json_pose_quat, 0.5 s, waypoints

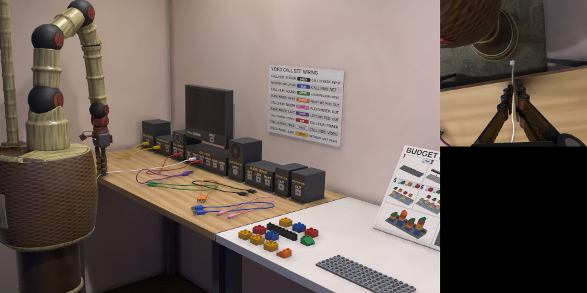R 340 136 823, 2 0 -100, 21 98 1, 2. Base. Camera -859 -1937 1451, 66 72 -21, 74 -68 0
{"arm": {"position": [0.340, 0.136, 0.823], "rotation": [0.010, 0.103, 0.995, 0.003], "gripper": 0.002}, "base": [0.000, 0.000, 0.000]}

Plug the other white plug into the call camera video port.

{"arm": {"position": [0.385, 0.152, 0.972], "rotation": [0.010, 0.227, 0.974, 0.001], "gripper": 0.000}}
